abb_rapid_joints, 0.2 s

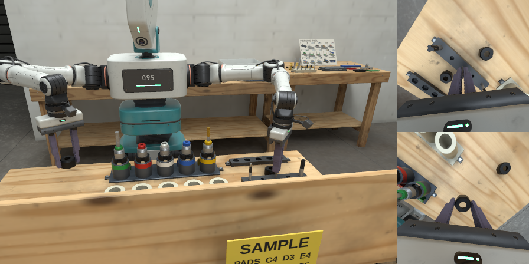R joints 112 57 -106 109 -78 89 -162, 432 -274 136, 0 0 -100, 53 -84 0, 50. L joints 110 68 -116 88 -82 83 -111, 467 453 76, 0 0 -100, 79 -61 0, 7. Torso joints 329. Base. Camera 1347 31 611, -91 14 -39, 14 99 1
T_ROB_R: MoveAbsJ [112.3,56.8,-106.4,108.6,-77.9,88.6,-162.5], vmax, fine, tool0;
T_ROB_R: g_MoveTo 49.5;
T_ROB_L: MoveAbsJ [110.1,68.2,-116.5,87.7,-82.3,82.6,-110.6], vmax, fine, tool0;
T_ROB_L: g_MoveTo 7.2;
Set_torso [328.9];
Set_base [0.0,0.0,0.0];

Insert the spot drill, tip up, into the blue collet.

T_ROB_R: MoveAbsJ [112.3,56.8,-106.4,108.6,-77.9,88.7,-162.5], vmax, fine, tool0;
T_ROB_R: g_MoveTo 39.5;
T_ROB_L: MoveAbsJ [114.4,67.8,-117.4,87.5,-80.8,85.8,-110.7], vmax, fine, tool0;
T_ROB_L: g_MoveTo 0.0;
